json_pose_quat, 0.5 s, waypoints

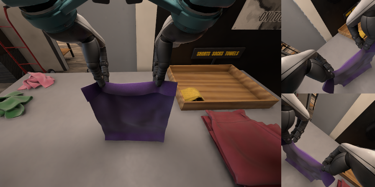R 413 -46 1121, -17 10 -98, 99 0 -17, 0, tips 17 36 125, 22 50 125, 6 49 125. L 411 95 1121, -18 -9 -98, -98 -1 18, 0, tips 16 -36 125, 22 -50 126, 3 -51 125. Base. Head 0 43. Camera 187 0 1282, 73 0 -68, 0 -100 0
{"right": {"position": [0.413, -0.046, 1.121], "rotation": [0.095, -0.707, -0.700, 0.025], "gripper": 0.000, "thumb": [0.017, 0.036, 0.125], "index": [0.022, 0.050, 0.125], "middle": [0.006, 0.049, 0.125]}, "left": {"position": [0.411, 0.095, 1.121], "rotation": [0.095, 0.709, -0.698, -0.030], "gripper": 0.000, "thumb": [0.016, -0.036, 0.125], "index": [0.022, -0.050, 0.126], "middle": [0.003, -0.051, 0.125]}, "base": [0.000, 0.000, 0.000], "head": [0.000, 0.749]}

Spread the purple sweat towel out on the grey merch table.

{"right": {"position": [0.445, -0.044, 1.094], "rotation": [0.061, -0.707, -0.704, -0.009], "thumb": [0.019, 0.071, 0.108], "index": [0.018, 0.026, 0.114], "middle": [0.005, 0.040, 0.120]}, "left": {"position": [0.444, 0.096, 1.094], "rotation": [0.062, 0.709, -0.702, 0.003], "thumb": [0.020, -0.070, 0.109], "index": [0.018, -0.027, 0.114], "middle": [0.005, -0.042, 0.120]}}
